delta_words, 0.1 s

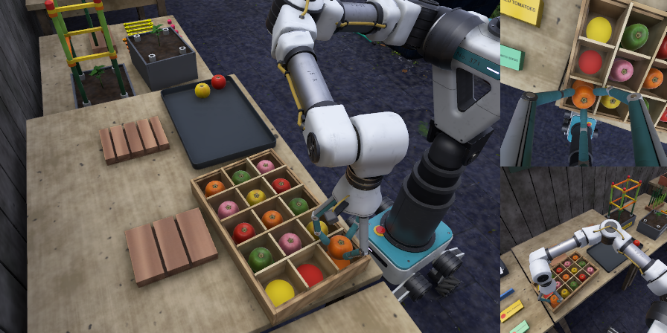R 194 658 421, 0 100 0, -26 0 97, 42, tips 0 -26 199, 24 14 199, -24 14 199. Base. Camera 736, 0 71 70, 100 -1 0

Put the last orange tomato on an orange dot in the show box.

R right 1 down 20 near 1 tipaway 0 close 15t500509498i488494497m513493496 B500500500
